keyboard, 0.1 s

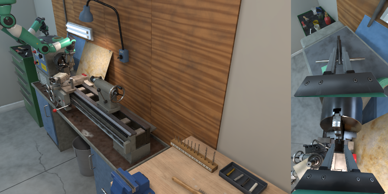R -696 664 2039, -32 86 39, 77 0 64, 30. L -1014 508 2441, -13 65 75, 99 0 17, 15. Base. Camera 919, 0 45 89, 100 0 0

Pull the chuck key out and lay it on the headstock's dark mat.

R> a2 f6 w3 L> f4 x15
